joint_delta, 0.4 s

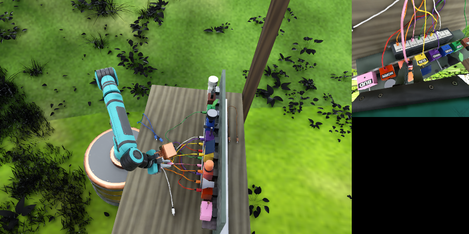R joints 55 -8 106 50 85 -77, 493 -325 1064, 63 43 -65, -36 90 24, 13. Base. Camera 662 -924 2198, -14 62 -77, 97 23 2

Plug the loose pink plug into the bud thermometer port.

R526589437510451530487
